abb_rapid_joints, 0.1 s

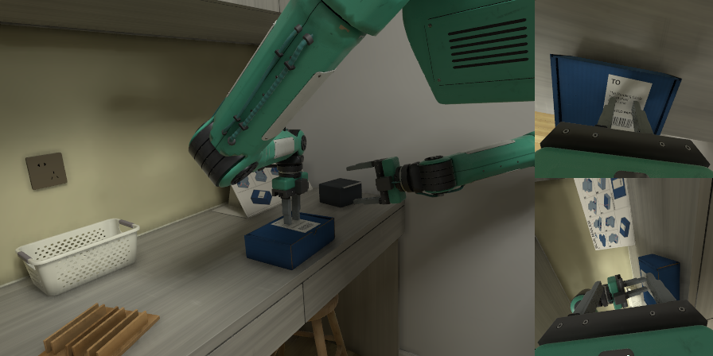R joints 1 41 -58 119 120 48 0, 467 -137 163, 95 22 -20, -20 -4 -98, 80. L joints 50 11 -74 76 48 -86 74, 581 -3 81, 3 2 -100, 24 -97 -1, 30. Torso joints 782. Base. Camera -140 622 412, 78 -59 -22, -62 -78 -8
T_ROB_R: MoveAbsJ [1.2,41.4,-58.2,118.5,120.4,48.3,0.1], vmax, fine, tool0;
T_ROB_R: g_MoveTo 80.4;
T_ROB_L: MoveAbsJ [49.9,11.0,-74.2,75.6,48.5,-85.8,74.2], vmax, fine, tool0;
T_ROB_L: g_MoveTo 30.3;
Set_torso [781.9];
Set_base [0.0,0.0,0.0];

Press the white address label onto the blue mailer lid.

T_ROB_R: MoveAbsJ [1.1,41.3,-58.2,118.6,120.1,48.4,0.1], vmax, fine, tool0;
T_ROB_L: MoveAbsJ [48.3,11.5,-74.8,79.2,47.2,-87.0,77.0], vmax, fine, tool0;
Set_base [0.0,-0.1,0.0];
